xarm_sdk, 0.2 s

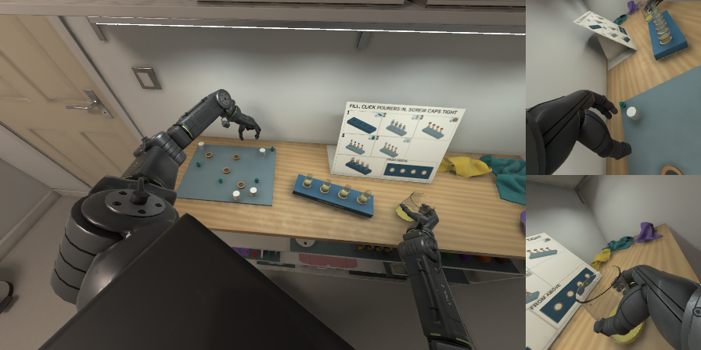R 671 -221 903, 79 51 -35, 54 -84 0, 62, tips 13 4 104, 18 78 105, 4 79 105, -11 79 102, -23 75 92. L 572 449 961, 0 0 -100, -77 64 0, 50, tips 13 -8 105, 20 -71 105, 5 -71 105, -8 -34 56, -18 -33 50. Base. Head 36 52. Camera 115 45 1473, 50 36 -79, 58 -81 0
right.set_servo_cartesian([671.2, -221.5, 902.6, -179.7, -69.8, 32.7])
right.set_gripper_position(650)
right.move_thumb(13.4, 3.9, 104.3)
right.move_index(17.8, 77.6, 105.2)
right.move_middle(3.6, 78.7, 105.4)
right.move_ring(-10.9, 78.7, 101.8)
right.move_little(-22.9, 74.9, 91.7)
left.set_servo_cartesian([572.3, 449.0, 961.4, -179.7, 0.0, -130.0])
left.set_gripper_position(532)
left.move_thumb(12.8, -7.5, 104.8)
left.move_index(20.1, -70.5, 105.3)
left.move_middle(4.8, -70.7, 105.3)
left.move_ring(-8.3, -33.6, 55.6)
left.move_little(-18.0, -33.1, 50.0)
base.move(0.0, 0.0, 0.0)
head.move(35.8, 52.1)

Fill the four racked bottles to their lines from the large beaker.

right.set_servo_cartesian([671.4, -221.5, 902.4, -179.5, -69.7, 32.5])
right.set_gripper_position(496)
right.move_thumb(14.2, 44.9, 94.3)
right.move_index(17.4, 56.0, 104.6)
right.move_middle(3.6, 63.8, 103.4)
right.move_ring(-10.3, 72.7, 101.9)
right.move_little(-23.2, 75.2, 91.6)
left.set_servo_cartesian([572.6, 448.9, 961.2, -179.8, 0.0, -130.0])
left.set_gripper_position(533)
left.move_thumb(12.9, -7.6, 104.8)
left.move_index(20.1, -70.7, 105.3)
left.move_middle(4.7, -70.9, 105.4)
left.move_little(-18.0, -33.1, 49.4)
base.move(-0.1, 0.0, 0.0)
